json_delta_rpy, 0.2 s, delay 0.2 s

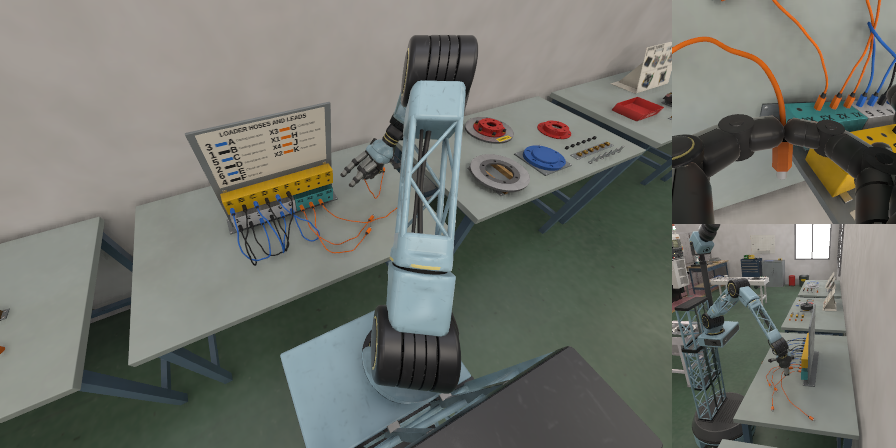R 715 -274 190, 6 48 -87, -20 86 46, 0, tips 0 -12 159, 30 94 176, 0 10 162, -30 95 176. Base. Camera 9 172 915, 57 -25 -78, -41 -91 0

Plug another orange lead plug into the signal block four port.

{"arm": {"position": {"x": -8.9, "y": 38.2, "z": -43.4}, "rotation": {"roll": 2.3, "pitch": 2.8, "yaw": -1.0}}}
